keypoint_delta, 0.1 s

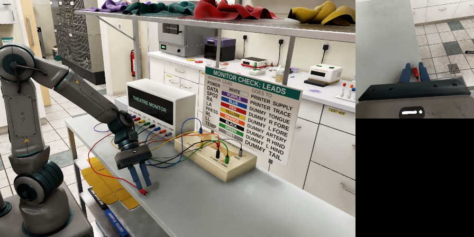R -105 537 697, 40 70 -59, -82 0 -57, 22. Base. Camera 1437, 0 40 92, 100 -1 0

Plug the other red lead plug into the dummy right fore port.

R499502501505499502497499497 B500500500
